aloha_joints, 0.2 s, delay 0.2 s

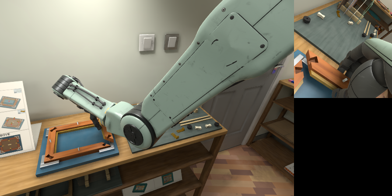R joints -23 25 70 -33 -111 114, 588 95 74, 1 1 -100, -14 -99 -1, 30, tips 20 31 148, 31 80 150, 8 80 150, -14 52 67. Torso joints 815. Base. Camera 6 258 588, 71 -48 -52, -53 -85 5
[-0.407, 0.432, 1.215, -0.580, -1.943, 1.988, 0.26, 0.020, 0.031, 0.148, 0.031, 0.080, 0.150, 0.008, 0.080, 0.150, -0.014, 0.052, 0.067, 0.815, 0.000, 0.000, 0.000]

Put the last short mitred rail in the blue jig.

[-0.413, 0.454, 1.170, -0.553, -1.936, 2.034, 0.13, 0.023, 0.061, 0.139, 0.029, 0.064, 0.145, 0.007, 0.064, 0.144, -0.014, 0.052, 0.067, 0.815, 0.000, 0.000, 0.000]
